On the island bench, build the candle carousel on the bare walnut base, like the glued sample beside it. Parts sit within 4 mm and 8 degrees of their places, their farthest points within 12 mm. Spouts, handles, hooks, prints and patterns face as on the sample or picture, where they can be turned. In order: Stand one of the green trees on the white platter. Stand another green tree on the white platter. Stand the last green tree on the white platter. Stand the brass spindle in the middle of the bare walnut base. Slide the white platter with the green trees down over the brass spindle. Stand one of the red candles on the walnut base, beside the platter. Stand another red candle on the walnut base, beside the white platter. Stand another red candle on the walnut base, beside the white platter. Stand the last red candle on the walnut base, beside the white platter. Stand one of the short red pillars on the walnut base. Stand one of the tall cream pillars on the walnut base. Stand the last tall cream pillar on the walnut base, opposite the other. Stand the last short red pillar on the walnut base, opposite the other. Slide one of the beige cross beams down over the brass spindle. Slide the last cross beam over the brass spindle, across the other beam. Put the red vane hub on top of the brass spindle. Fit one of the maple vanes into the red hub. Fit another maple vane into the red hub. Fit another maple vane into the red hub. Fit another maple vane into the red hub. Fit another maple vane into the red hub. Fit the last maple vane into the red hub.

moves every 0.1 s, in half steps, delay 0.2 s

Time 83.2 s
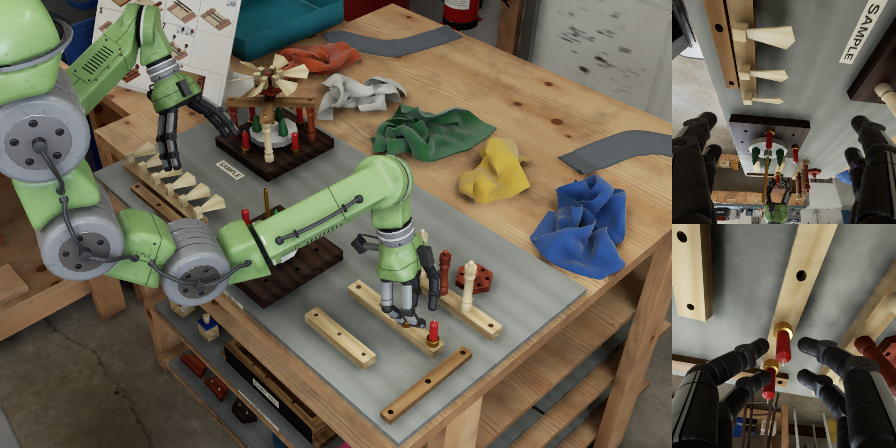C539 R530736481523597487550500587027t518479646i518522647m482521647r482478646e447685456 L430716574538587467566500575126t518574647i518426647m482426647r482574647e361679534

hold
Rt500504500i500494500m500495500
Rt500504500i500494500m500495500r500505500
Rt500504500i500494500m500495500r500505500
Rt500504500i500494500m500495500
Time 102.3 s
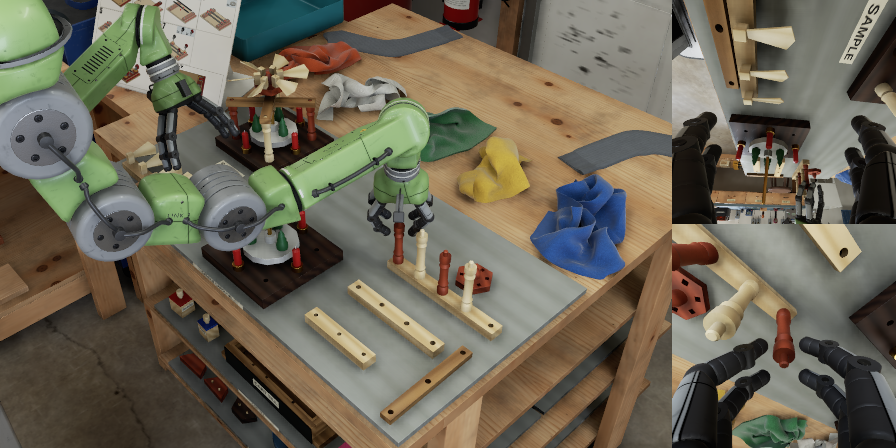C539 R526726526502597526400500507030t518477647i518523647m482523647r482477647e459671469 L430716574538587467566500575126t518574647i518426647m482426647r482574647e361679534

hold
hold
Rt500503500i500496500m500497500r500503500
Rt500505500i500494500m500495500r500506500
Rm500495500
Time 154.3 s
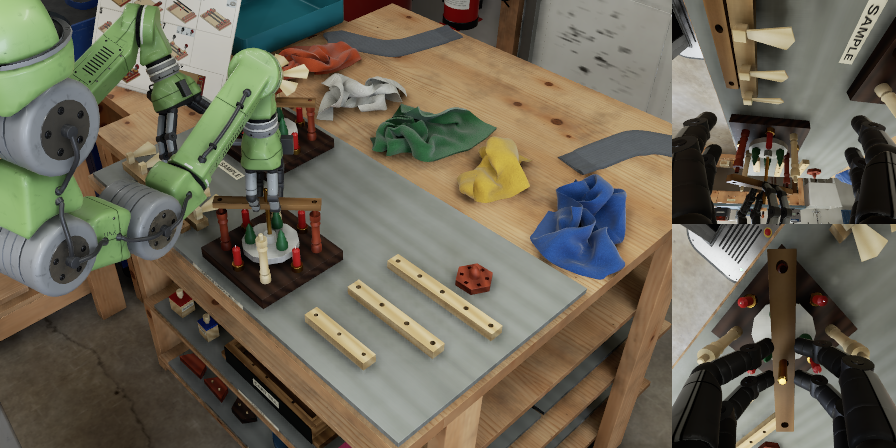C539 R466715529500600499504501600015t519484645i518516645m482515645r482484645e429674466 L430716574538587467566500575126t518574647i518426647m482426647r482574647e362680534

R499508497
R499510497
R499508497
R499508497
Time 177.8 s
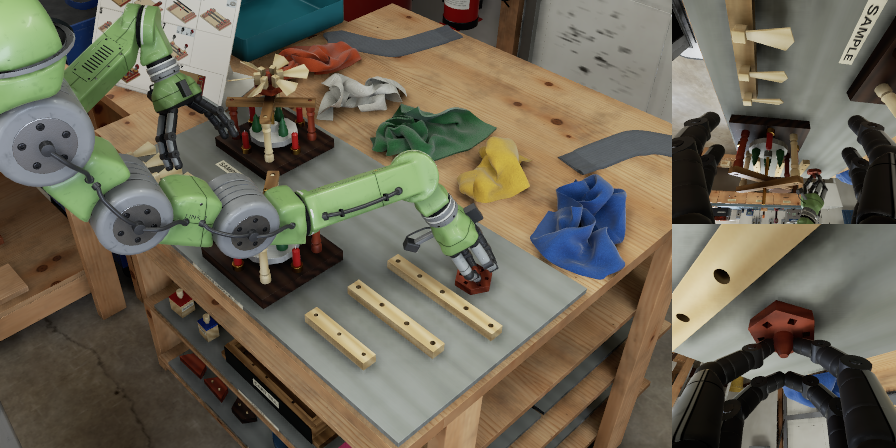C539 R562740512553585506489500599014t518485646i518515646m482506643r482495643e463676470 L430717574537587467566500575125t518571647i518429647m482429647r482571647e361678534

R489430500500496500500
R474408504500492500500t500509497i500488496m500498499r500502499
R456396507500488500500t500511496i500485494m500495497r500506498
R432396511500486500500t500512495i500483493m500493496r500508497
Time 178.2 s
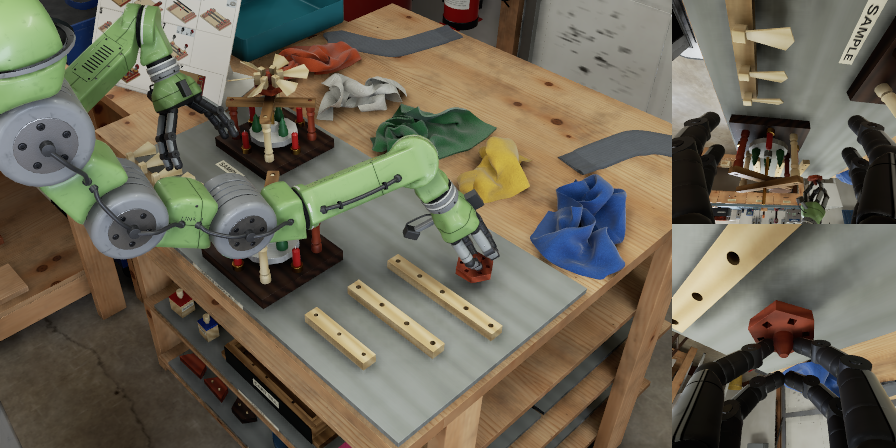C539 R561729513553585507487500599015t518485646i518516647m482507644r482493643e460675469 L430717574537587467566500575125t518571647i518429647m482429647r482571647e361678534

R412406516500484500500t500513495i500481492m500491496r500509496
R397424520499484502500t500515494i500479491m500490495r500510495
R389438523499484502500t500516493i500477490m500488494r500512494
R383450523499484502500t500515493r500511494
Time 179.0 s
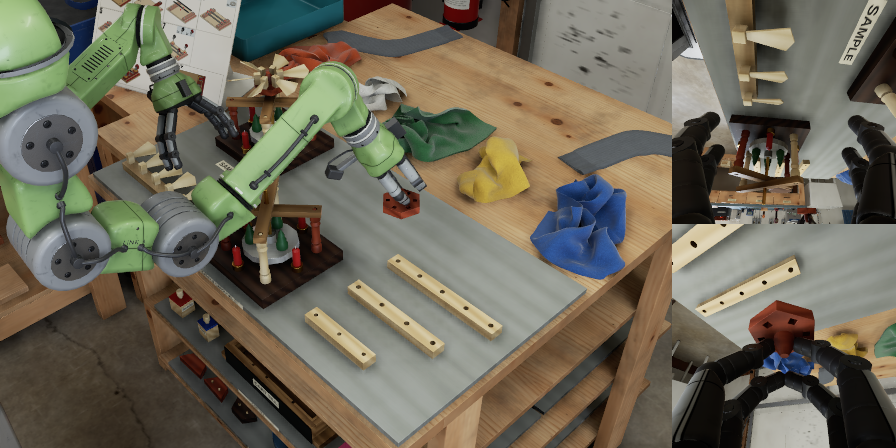C539 R525700520550585518467500594014t518486646i518516647m482506643r482495643e440679463 L430717574537587467566500575125t518571647i518429647m482429647r482571647e361678534

R373482525499484502500
R374488523500484500500
R377492522500484500500
R388494521499484502500
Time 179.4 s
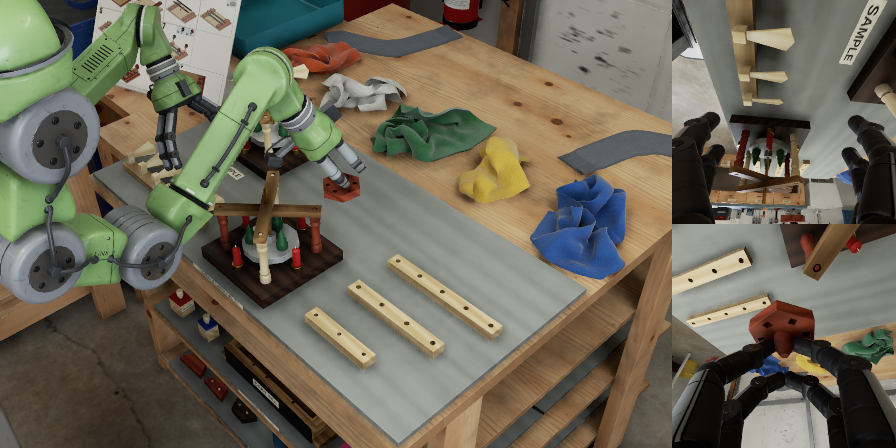C539 R500695525548585523456500590014t518486646i518516647m482506643r482495643e427680458 L430717574537587467566500575125t518571647i518429647m482429647r482571647e361678534

R402498518499486502500
R424506514499488502500
R443514510499492502500
R467518505t500512495i500481492m500493497r500507497
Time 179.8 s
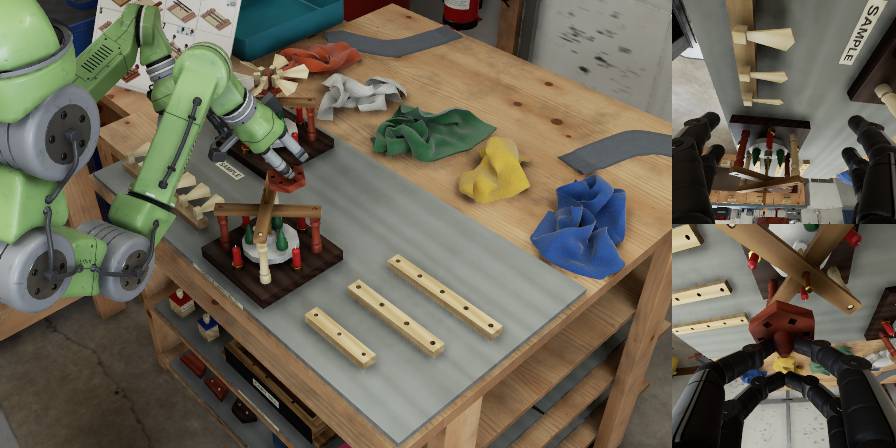C539 R474694530545585529446501584014t518486646i518516647m482506643r482495643e418682452 L430717574537587467566500575125t518571647i518429647m482429647r482571647e362678534

R487516501t500508497i499488495m500499499r500501499
R498510499t500506498i499490497m500501501r500499501
hold
Ri499489496m500499500r500501500
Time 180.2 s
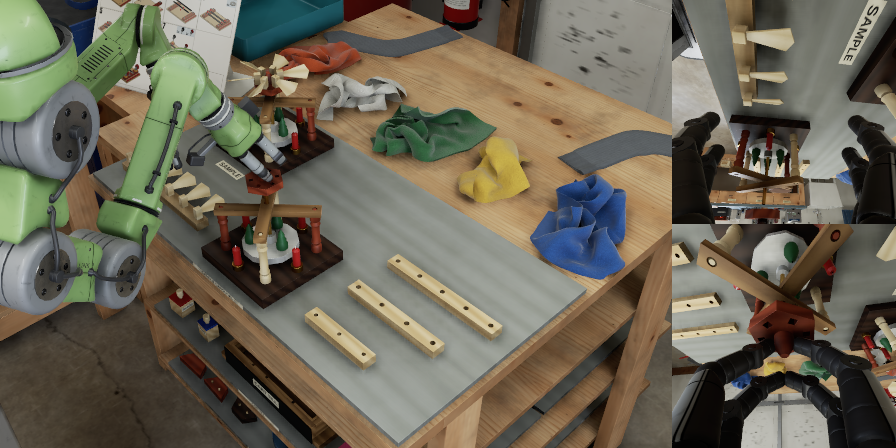C539 R469697531544585529444501583014t518485646i518516647m482506643r482494643e417683450 L430717574537587467566500575125t518571647i518429647m482429647r482571647e362678534

hold
hold
hold
Ri499490496m500500499r500500499
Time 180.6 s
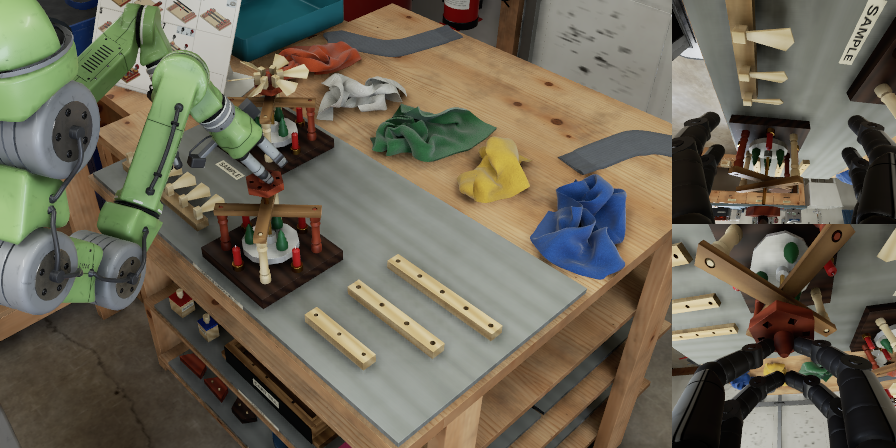C539 R469698531544585529444500583015t518485647i518516647m482508644r482493644e417683450 L430717574538587467566500575125t518571647i518429647m482429647r482571647e361678534

R499500497
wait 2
Rt500508497i499489496m500498500r500502500
Ri499488496
R499500497i499488496
R500502496503502499500i499488496r500502499
R500504496i499489496
R500504496502502501500
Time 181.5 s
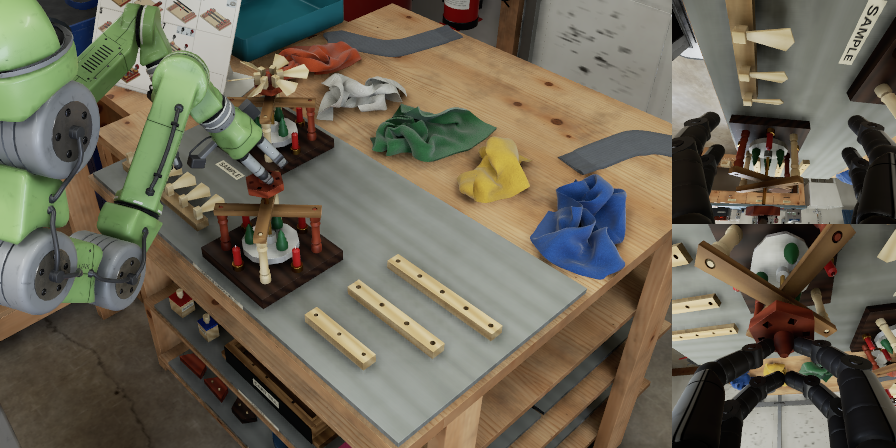C539 R469698531544585530444500583015t518485647i518516647m482507644r482493644e417683450 L430717574538587467566500575125t518571647i518429647m482429647r482571647e361678534

R499506497
R499506497
R498508499t500507497i499490496r500501500
R498510499t500508497i499489496
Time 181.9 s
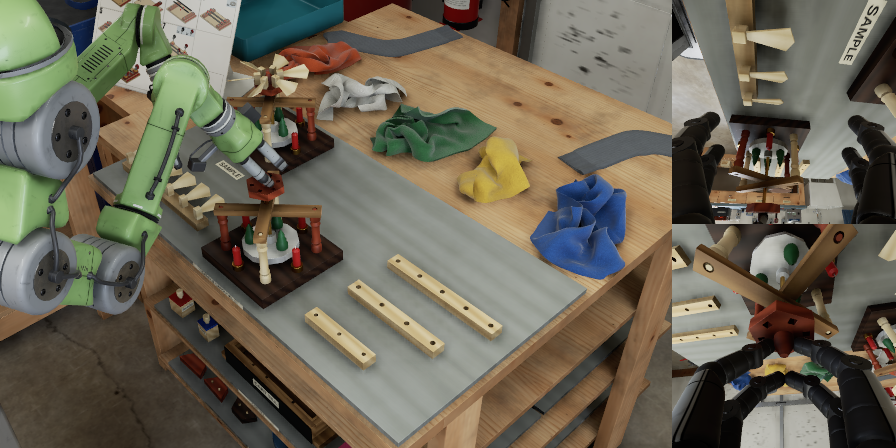C539 R469699530544585530445499583015t518485647i518516647m482507644r482494643e417684449 L430717574538587467566500575125t518571647i518429647m482429647r482571647e361678534

R499512497t501509496i499486495m500496498r500504498
R499512497t501511495i499484494m500493497r500507497
R499514497t501513495i499481493m500492496r500509496
R498514499t500515494i499479491m500489495r500511495
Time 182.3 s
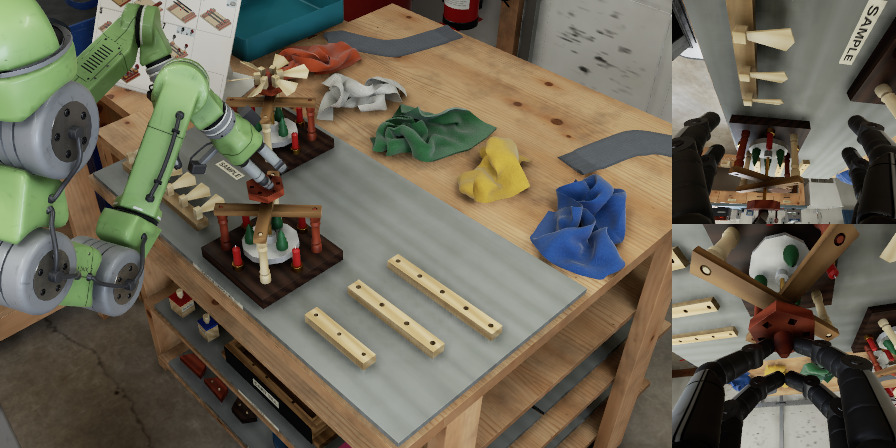C539 R469701531544585530445499583015t518485646i518516646m482507643r482494643e417684449 L430717574538587467566500575125t518571647i518429647m482429647r482571647e361678534

R499510497t500516493i499476489m500487493r500513493
R499506497i499476489
Ri499477490m500488494r500512494
Ri499477490
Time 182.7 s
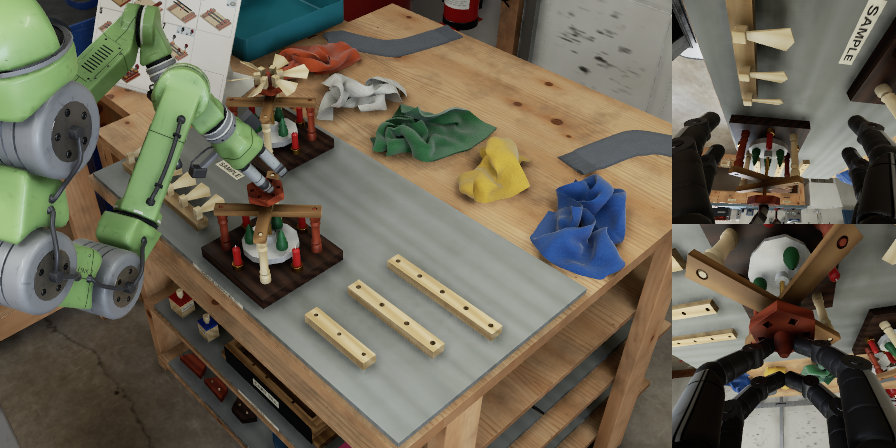C539 R469703531544585530445499583014t519486646i518516646m482506643r482495643e417685448 L430717574538587467566500575125t518571647i518429647m482429647r482571647e362678534

hold
R499502497500498500500t500508497i500488496m500494497r500506497 L499496493500494500500t500494500i500506500m500506500r500494500
R498500499t500499500i500499500m500499500r500501500 L500490485502486501500t500489500i500511500m500511500r500489500
R498498499500496500500i500501500m500501500r500499500 L499490473502472501500t500489500i500512500m500512500r500488500
Rt500499500i500502500m500501500r500498500 L498494464503456503500t500491500i500511500m500511500r500489500
Rt500499500i500502500m500502500r500498500 L500504456502444505500t500495500i500511500m500512500r500489500
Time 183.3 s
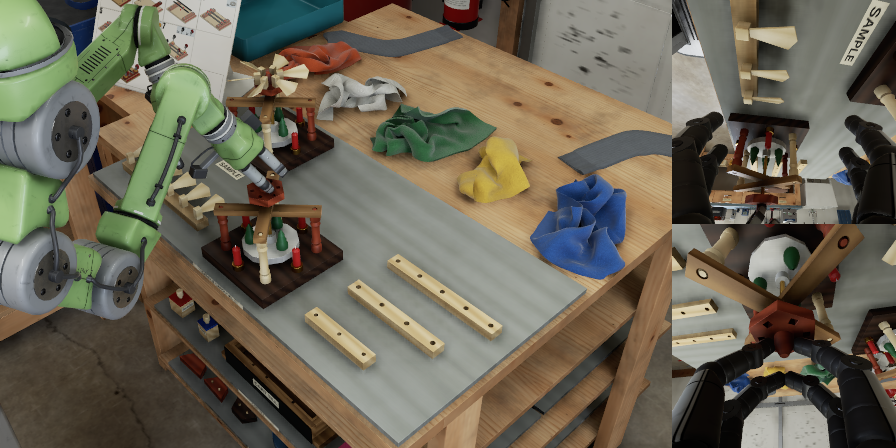C539 R469703531544585530444499583016t519484647i518516647m482507643r482494643e417685448 L430716572539587470561499579110t518563647i518437647m482437647r482563647e359680530

Rt500498500i500503500m500503500r500498500 L501512452502440505500t500496500i500512500m500512500r500489500
R499496497t500491500i500508500m500512502r500487502 L500522454500440504500t500495500i500511500m500512500r500489500
R501492498m500514503r500486503 L500530461500438504500t500493500i500511500m500512500r500489500
R500482500t500494500i500505500m500513503r500486503 L501534468500438504500t500492500i500512500m500512500r500488500
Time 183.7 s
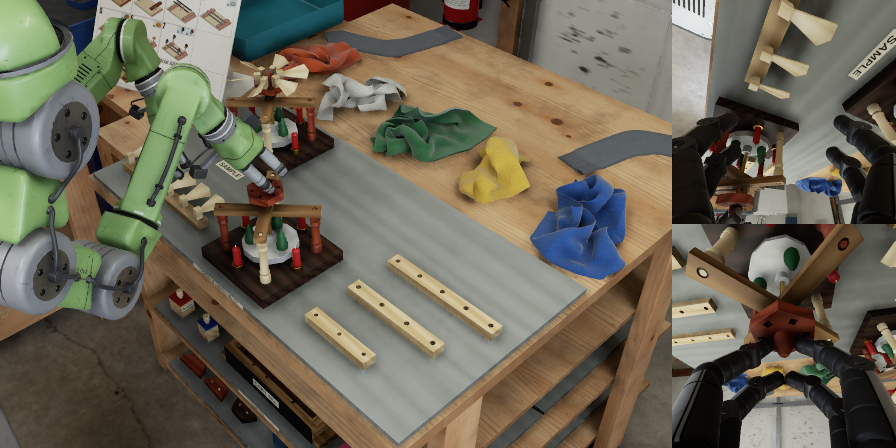C539 R469702531543585531443499582020t519483647i518518647m482509643r482492643e417685448 L431717565544589486531499595091t518556647i518448647m482449647r482552647e353684520

R498472499 L500536476498440504500t500491500i500512500m500512500r500488500
R511466500500496500500r500495501 L499536482498440504500t500491500i500512500m500512500r500488500
R537470505500488500500m500502500 L499534487498438504500t500491500i500512500m500512500r500488500
R567478501500472500500e527498527 L500530489498438504500t500491500i500512500m500512500r500488500e488500497
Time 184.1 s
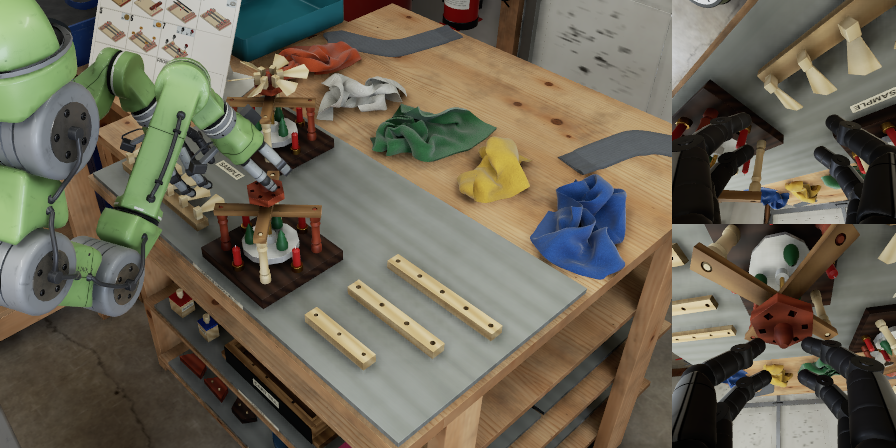C539 R469699531543585531443499582034t519475647i518525647m482523646r482478646e417684449 L431723559543590505488500599069t518547647i518462647m482463647r482539647e344688512

R592486490498454499500 L501528492498440504500t500488500i500512500m500512500r500487500
R603492469498444499500m500501500 L502524495498448504500t500488500i500511500m500507500r500488500
R604498447500440500500 L502518496497462501500t500488500i500506500m500506500r500494500
R593502427500440500500 L499514497497478501500t500487500i500505500m500504500r500496500
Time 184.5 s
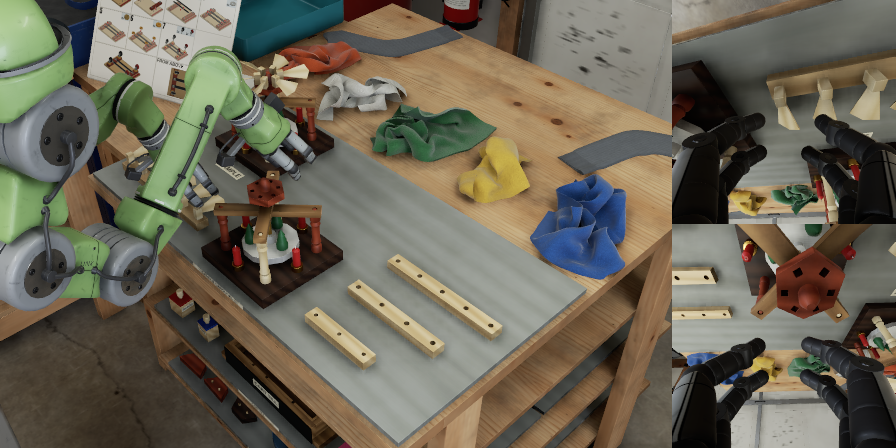C539 R481695531536585538428500570034t519475647i518525647m482524646r482476647e422683454 L431730558534591522447499585044t518536647i518475647m482476647r482525647e342689511

R577508409498440499500 Lt500496499i500506498m500506498r500494498
R556516398498440499500 L499500497500498500500t500489496i500518493m500518493r500482493
R538522390498440499500 Lt500496500i500501500m500501500r500499500
R520530391499438497500 Lt500493498i500506498m500506498r500495498
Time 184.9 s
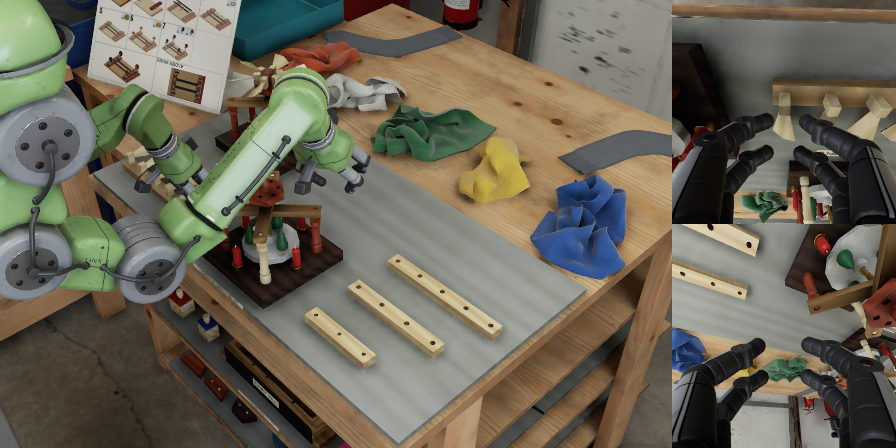C539 R502696515514586550404499528034t519475647i518525647m482525647r482475647e435679451 L431733558529592526432500574021t518521647i518484646m482484646r482516646e343690512

R506536398497438497500 Lt500503502i500491504m500491504r500509504
R493542412496440498500 Lt500501501i500494502m500494502r500506502
R486544428496440498500
R484544452496446498500
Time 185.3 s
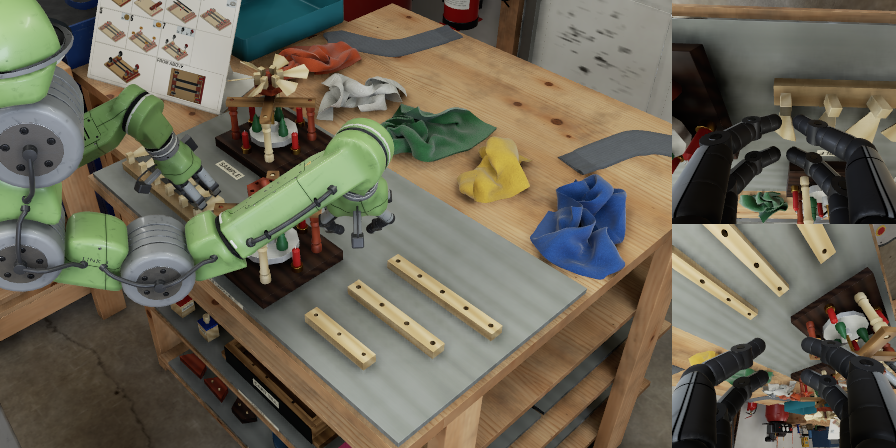C539 R505701496495586551400500491034t519475647i518525647m482525647r482475647e439676447 L431733557529592527432500574009t518515645i518490645m482489644r482511645e343690512

R487542470496460498500
R491532485499478497500 Li500499500
hold
R496502498498498499500
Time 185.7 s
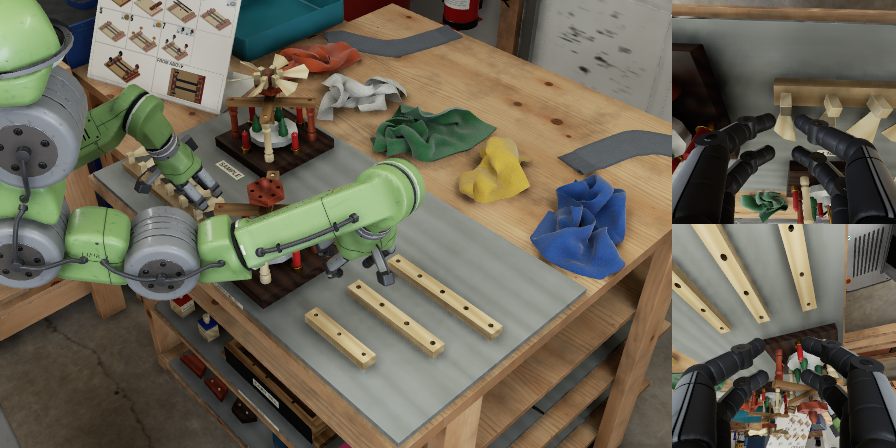C539 R503712484476586545411500454034t519475647i518525647m482525647r482475647e442671445 L431733557529592527432500574017t518517647i518484647m482483646r482516647e343690512

hold
hold
hold
hold
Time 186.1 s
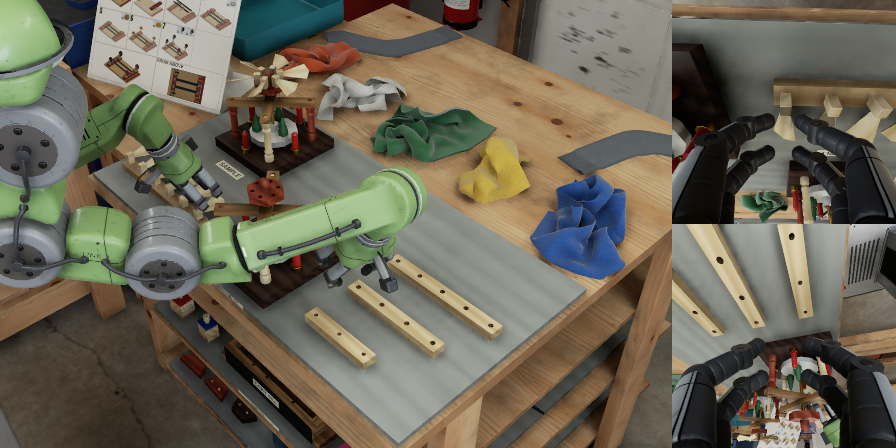C539 R502713484476587544412500452034t519475647i518525647m482525647r482475647e442671445 L431733557529592527432500574018t518517647i518483647m482483646r482516647e343690512

hold
R497498501
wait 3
L497508501
L497516503
L495518502
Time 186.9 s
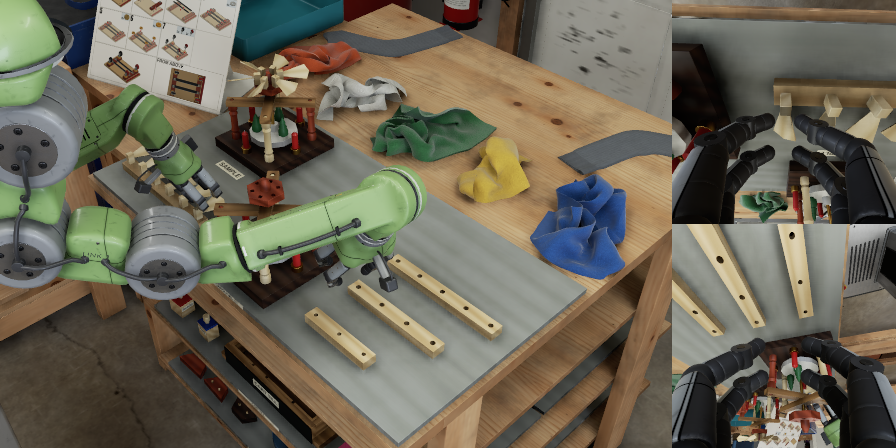C539 R502713484476587544412500452034t519475647i518525647m482525647r482475647e442671445 L431733557529592527432500574018t518517647i518483647m482483646r482516647e343690512

L496516500
L498512499
L498508499
hold
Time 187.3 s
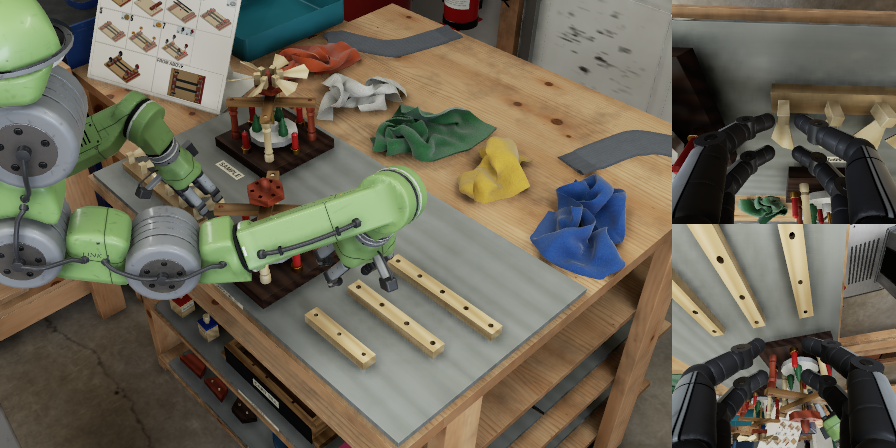C539 R502713484476587544412500452034t519475647i518525647m482525647r482475647e442671445 L431737558529592527432500574018t518517647i518483647m482483646r482516647e342690511

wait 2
Rt500495500i500505500m500506500r500494500 Lt500495500i500505500m500505500r500495500
Rt500489500i500511500m500511500r500488500
Rt500484500i500516500m500516500r500484500 Lt500495500i500505500m500505500r500495500
Rt500482500i500518500m500518500r500482500 Lt500495500i500505500m500505500r500495500
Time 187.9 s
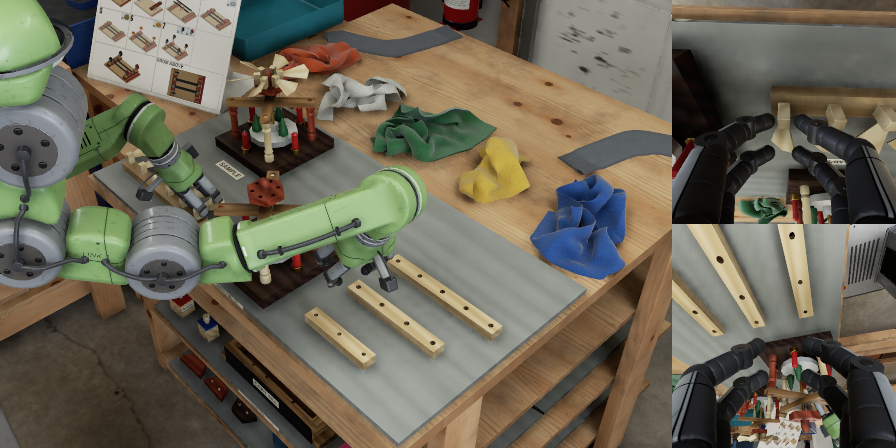C539 R502713484476587544412500452038t519472647i518527647m482527647r482473647e442671445 L431738558529592527432500574014t518515647i518485647m482485647r482515647e342691511

Rt500482500i500519500m500519500r500481500 Lt500499500i500501500m500505500r500495500
Rt500482500i500519500m500519500r500481500 Lm500505500r500495500
Rt500485500i500519500m500519500r500481500 Lt500501499i500500499m500505500r500495500
Rt500482499i500519499m500519499r500481499 Lt500494498i500508497m500506498r500494498
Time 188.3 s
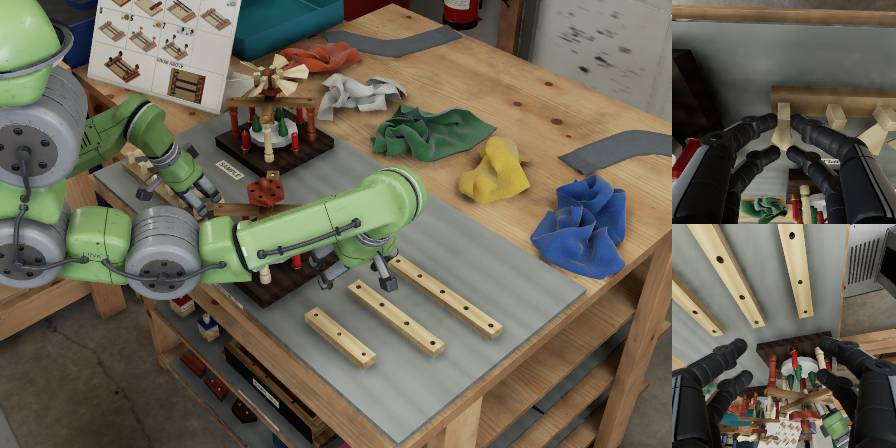C539 R502713484476587544412500452075t519454647i518545647m482545647r482455647e442671445 L431738558529592527432500574009t518512647i518487647m482490647r482510647e342691511

Rt500487500i500514499m500514499r500486499 Lt500484493i500523489m500519489r500481489
Lt500475487i500534480m500530479r500469479
Rt500495500 Lt500473485i500538476m500533476r500466476
Rt500498500m500501500 Lr500467477
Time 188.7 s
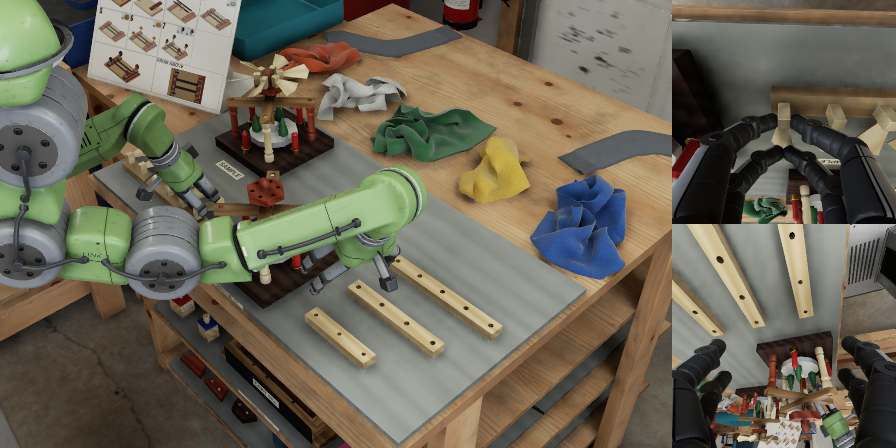C539 R502713484476587544412500452118t519433647i518567647m482567647r482433647e442671445 L431738558529592527432500574007t518511646i518488647m482494646r482506646e342691511

Rt499500500 Lm500532478
Rt500501500
L498496499
L498490499
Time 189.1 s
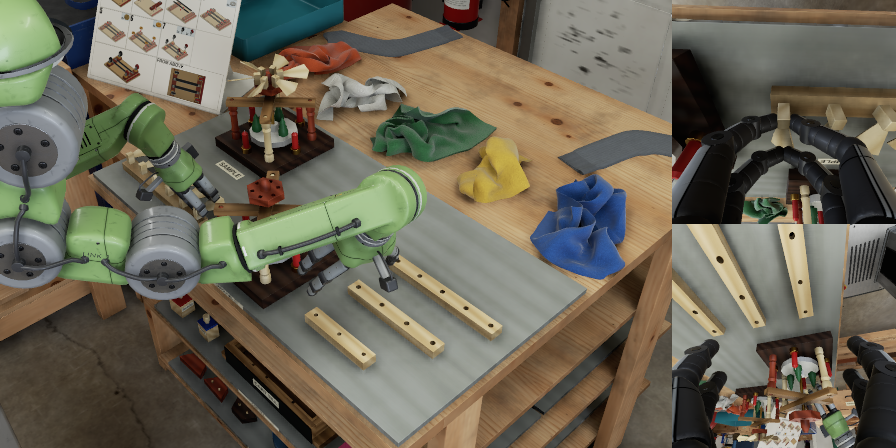C539 R502713484476587544412500452125t518429647i518570647m482570646r482430646e442671445 L431738558529592527432500574005t518510646i518489646m482495645r482505645e342691511

L498484499
L498478499
L498466499500502500500
L500446500500504500500
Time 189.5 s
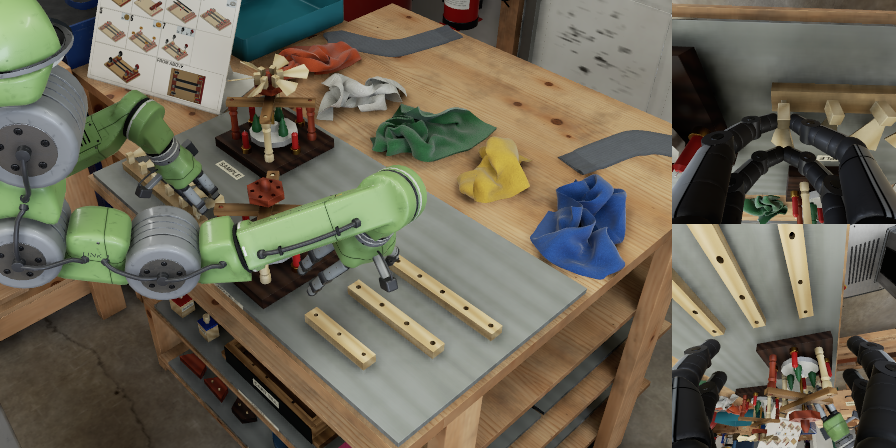C539 R502713484476587544412500452124t519430647i518570647m482570646r482430646e442671445 L431736558529592527432500574005t518510646i518489646m482495645r482505645e342690511

L503426497500510500500
L510406493500516500500
L522396486500520500500
L534396478500522500500
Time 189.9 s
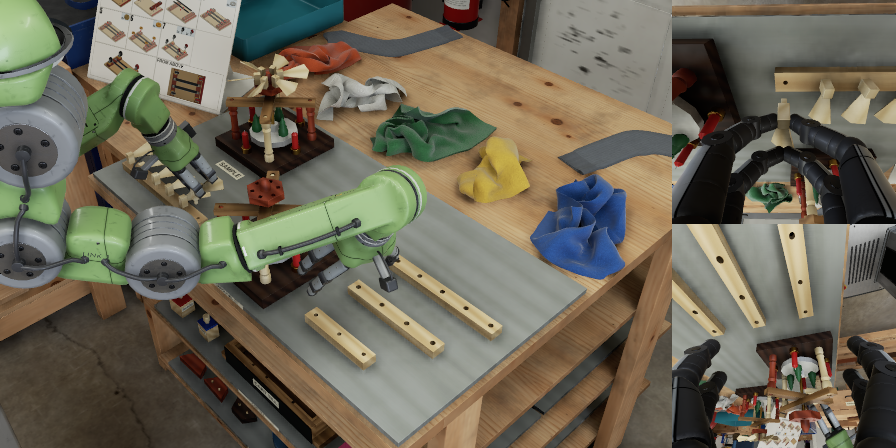C539 R502713484476587544412500452124t519430647i518570647m482570646r482430646e442671445 L432721557531592525438500578005t518510646i518489646m482495645r482505645e345687513

L550404470501524498500
L565412461501522498500
L576428452500522500500
L584442447500522500500
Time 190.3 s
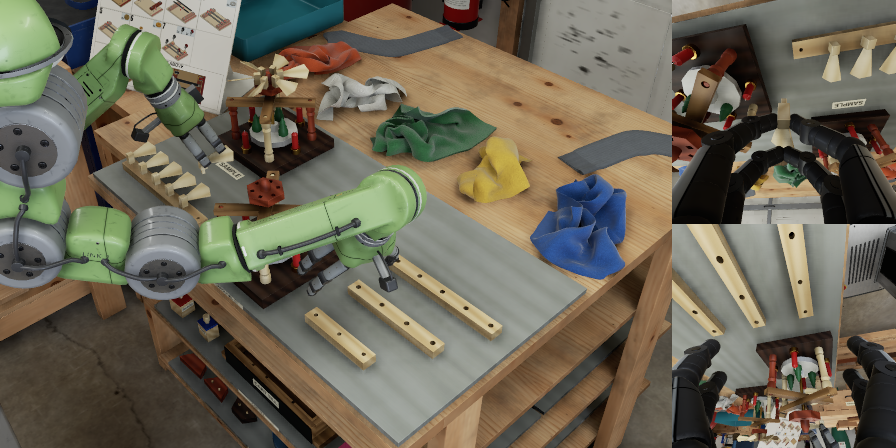C539 R502713484476587544412500452124t519430647i518570647m482570646r482430646e442671445 L440703552535592521449500586005t518510646i518489646m482495645r482505645e353682515

L588458445501522498500
L588472445499522497500
L582484447499524497500
L575494454499524497500
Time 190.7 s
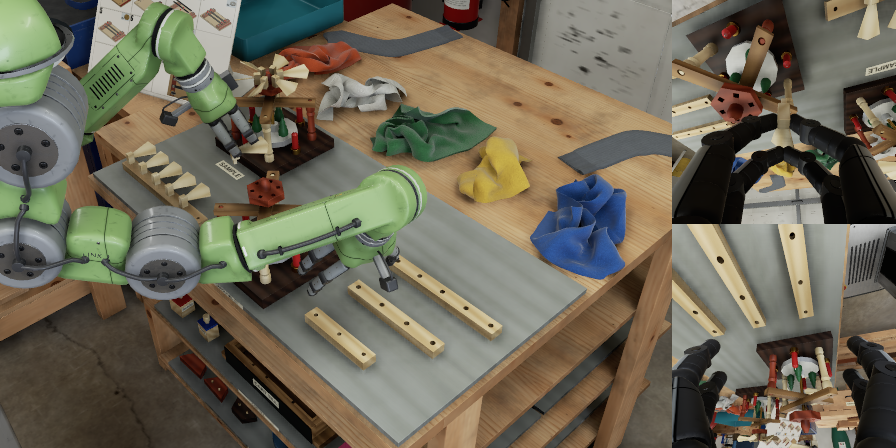C539 R502713484476587544412500452124t519430647i518570647m482570646r482430646e442671445 L461692540537592515465499594005t518510646i518489646m482495645r482505645e373674518

L560508463500520496500
L542522475500512496500
L522528486501508498500
L507526494
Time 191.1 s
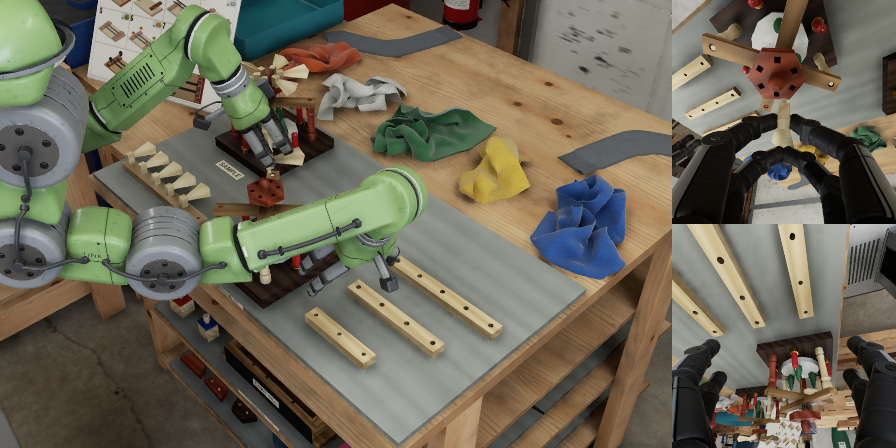C539 R502713484476587544412500452124t519430647i518570647m482570646r482430646e442671445 L475693532540591509478500598005t518510646i518489646m482495645r482505645e382673517

L498518499
hold
hold
hold
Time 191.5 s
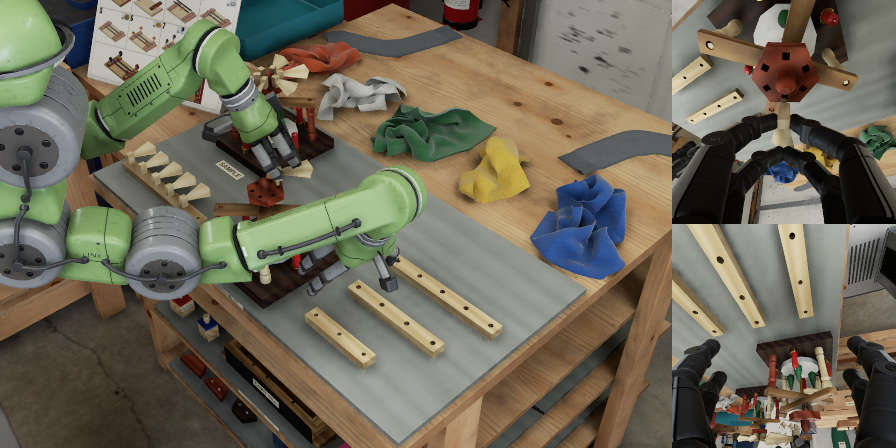C539 R502713484476587544412500452124t519430647i518570647m482570646r482430646e442671445 L476697531540591509480499598005t518510646i518489646m482495645r482505645e382674517

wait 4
L497500503
L497502503499500497500
L495504502
L496508500
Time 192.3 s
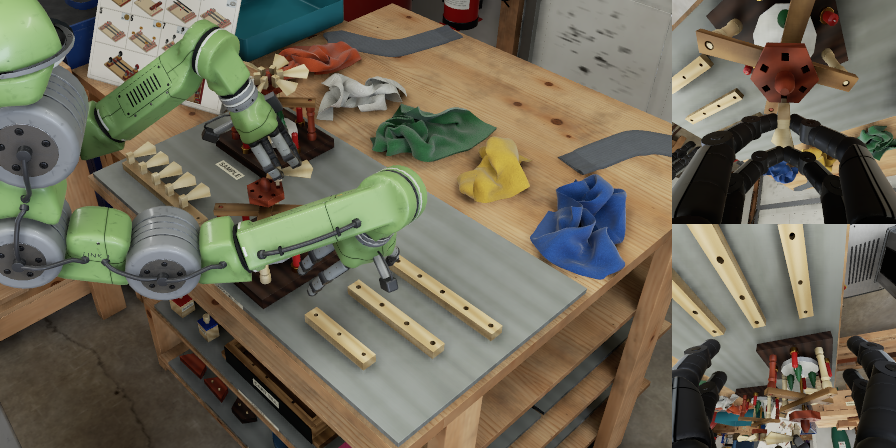C539 R502713484476587544412500452124t519430647i518570647m482570646r482430646e442671445 L476697531540591509480499598005t518510646i518489646m482495645r482505645e382675517

L496510500e494498499
L498510499
L497510501
L496512500
